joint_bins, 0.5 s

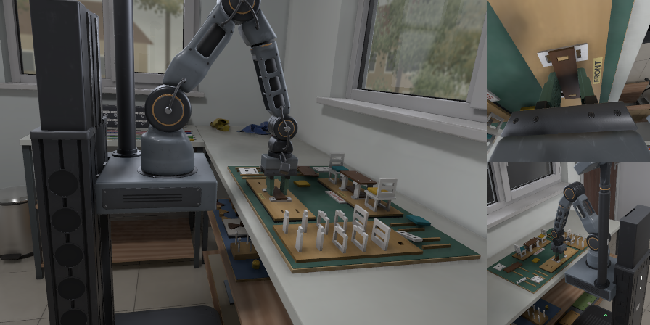R joints 0 26 135 0 19 90, 373 -1 41, 0 0 -100, -100 0 0, 30. Torso joints 465. Base. Camera 49 -905 372, 23 94 -26, 97 -22 6

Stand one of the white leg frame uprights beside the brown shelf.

128 128 128 128 128 128 113 128 128 128 128
